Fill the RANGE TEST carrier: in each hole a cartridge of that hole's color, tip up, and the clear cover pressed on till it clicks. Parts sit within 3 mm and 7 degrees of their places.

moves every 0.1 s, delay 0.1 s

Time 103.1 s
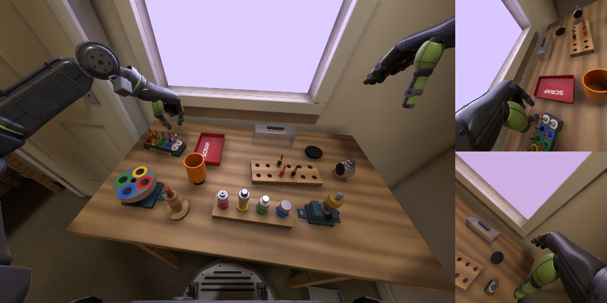C545 R591536336500600500500500600096t515488623i521606624m504606625r487607622l472604602e627535265 L463569350501600501419501442009t515471625i515436626m507457574r490460566l478461560e389547291

L547494481499495500500
L547495480500495500500
L547495480500495500500
L547496480500495500500
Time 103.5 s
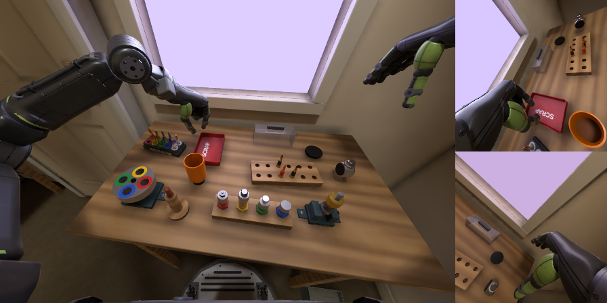C545 R591536336500600500500500600096t515488623i521606624m504606625r487607622l472604602e627535265 L484567342500600501423501436009t515471625i515436626m507457574r490460566l478461560e398543299

L547497480500495500500
L547498480500495500500
L547499480500494500500
L547500480500494499500
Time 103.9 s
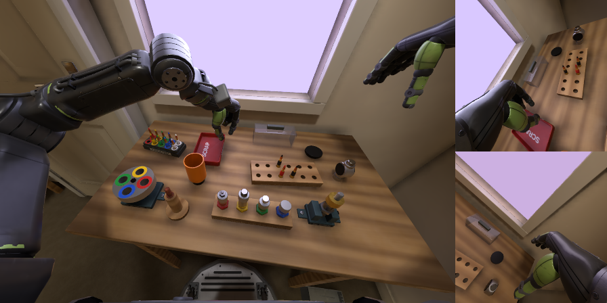C545 R591536336500600500500500600096t515488623i521606624m504606625r487607622l472604602e627535265 L503567335500600501428500431009t515471625i515436626m507457574r490460566l478461560e409540306

L547501480500495499500
L546502481500495500500
L546504481500495500500
L545506481500495500500
